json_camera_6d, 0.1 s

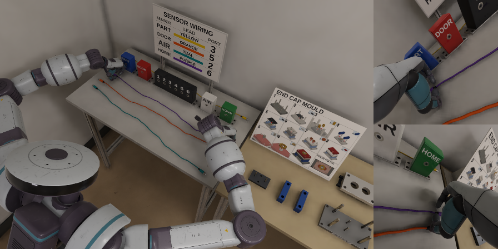R 192 103 1402, 2 70 71, 86 -38 35, 9, tips 24 37 134, 27 79 135, 8 54 93. L -423 -292 1661, -14 49 86, -62 64 -46, 8, tips 24 -38 133, 26 -78 135, 8 -55 93. Base. Camera 1183, 5 -59 -80
{"right": {"position": [0.192, 0.103, 1.402], "rotation": [-0.511, -0.606, 0.609, 0.859, -0.376, 0.347], "gripper": 0.009, "thumb": [0.024, 0.037, 0.134], "index": [0.027, 0.079, 0.135], "middle": [0.008, 0.054, 0.093]}, "left": {"position": [-0.423, -0.292, 1.661], "rotation": [0.775, 0.596, -0.209, -0.615, 0.639, -0.462], "gripper": 0.008, "thumb": [0.024, -0.038, 0.133], "index": [0.026, -0.078, 0.135], "middle": [0.008, -0.055, 0.093]}, "base": [0.000, 0.000, 0.000]}

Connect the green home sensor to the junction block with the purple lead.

{"right": {"position": [0.192, 0.105, 1.405], "rotation": [-0.512, -0.604, 0.611, 0.859, -0.381, 0.342], "gripper": 0.007, "thumb": [0.025, 0.040, 0.134], "index": [0.027, 0.076, 0.135], "middle": [0.009, 0.054, 0.093]}, "left": {"position": [-0.423, -0.291, 1.663], "rotation": [0.775, 0.597, -0.208, -0.615, 0.638, -0.464], "gripper": 0.006, "thumb": [0.024, -0.040, 0.133], "index": [0.027, -0.076, 0.136], "middle": [0.008, -0.055, 0.094]}, "base": [0.000, 0.000, 0.000]}
